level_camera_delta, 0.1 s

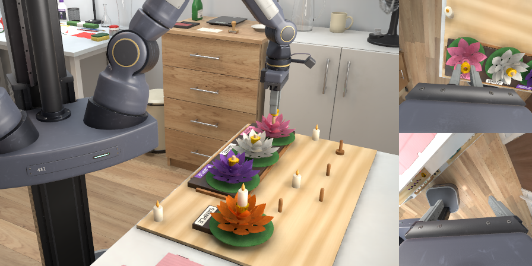R -521 302 523, 0 100 0, -87 0 -49, 110. L 219 472 1199, 0 100 0, -37 0 -93, 21. Base. Camera 585, 0 42 91, 100 0 0

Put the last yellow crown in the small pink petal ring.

R500500500500500500500 L500504500500500500496
